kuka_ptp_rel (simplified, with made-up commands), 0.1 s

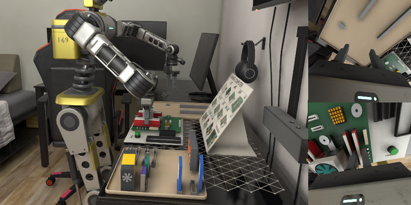R joints 50 16 -93 106 49 -88 93, 278 1 813, 0 0 -100, -2 -100 0, 15. L joints 90 76 -112 105 -96 69 -123, 381 392 912, 0 0 -100, 47 -88 0, 62. Torso joints 478. Base. Camera 392 -1267 1228, -6 97 -25, 100 7 2

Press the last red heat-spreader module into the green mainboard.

R: PTP_REL {A1 0.20, A2 0.01, A3 0.23, A4 0.44, A5 0.25, A6 -0.43, A7 0.18}
R: GRIP(20.3)
L: PTP_REL {A1 0.01, A2 0.01, A3 0.01, A4 0.05, A5 -0.03, A6 0.02, A7 0.05}
